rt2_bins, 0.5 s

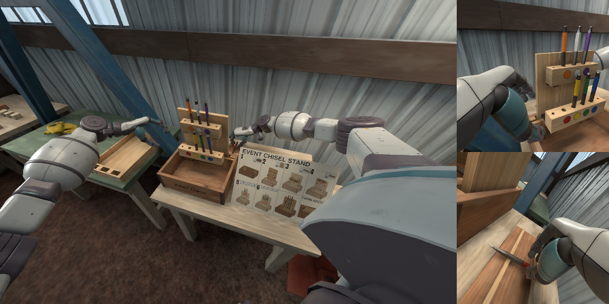R 754 -504 56, 20 16 -97, 74 62 25, 19, tips 22 38 154, 29 77 155, 6 77 155. L 809 -77 259, -30 -56 -77, -53 77 -36, 69, tips 21 -13 153, 30 -102 154, 6 -103 154. Base. Head -32 44. Camera 121 -44 735, 61 -38 -69, -53 -85 0

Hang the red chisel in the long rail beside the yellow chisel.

0 129 133 112 130 127 128 214 128 128 128 128 128 128 128 128 128 128 128 128 128 128 128 107 128 128 128 128 128 128 128 128 128 128 128 128 128 128
